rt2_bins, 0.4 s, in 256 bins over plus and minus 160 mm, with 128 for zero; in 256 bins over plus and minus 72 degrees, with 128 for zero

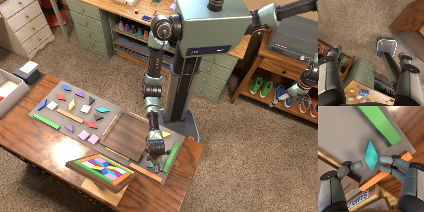R 533 -324 941, 0 0 -100, 98 19 0, 35, tips 0 -27 130, 12 25 130, -12 25 130. L 412 362 1226, 0 0 -100, 0 -100 0, 126, tips 0 75 145, 12 -74 147, -12 -74 147. Base. Camera 877 -422 2084, -52 14 -84, 16 98 6

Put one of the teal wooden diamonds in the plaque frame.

0 129 128 117 128 128 128 185 128 128 128 128 128 128 128 128 128 128 128 128 128 128 128 0 128 128 128 128 128 128 128 128 128 128 128 128
